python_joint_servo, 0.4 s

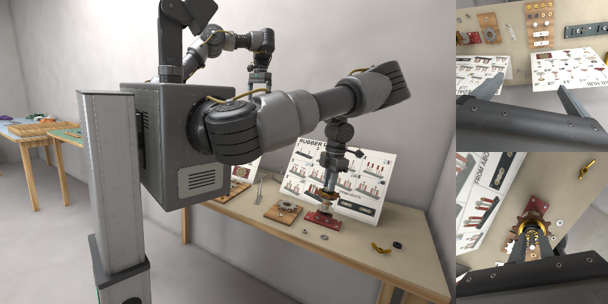R joints 108 19 -119 85 -69 19 4, 589 -197 155, -1 0 -100, -49 -87 1, 24. L joints 138 3 -144 58 -84 65 123, 592 227 452, 0 0 -100, 0 100 0, 110. Torso joints 774. Base. Camera -195 -588 488, 58 77 -27, 80 -59 5
right.servo_j([1.882, 0.329, -2.079, 1.475, -1.200, 0.335, 0.072])
right.gripper.move(0.024)
left.servo_j([2.414, 0.058, -2.518, 1.012, -1.474, 1.132, 2.140])
left.gripper.move(0.110)
torso.move(0.774)
base.move(0.000, 0.000, 0.000)

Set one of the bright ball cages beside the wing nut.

right.servo_j([1.968, 0.345, -2.050, 1.472, -1.274, 0.407, 0.080])
right.gripper.move(0.013)
left.servo_j([2.413, 0.054, -2.523, 1.008, -1.474, 1.136, 2.138])
base.move(0.000, 0.000, -0.001)
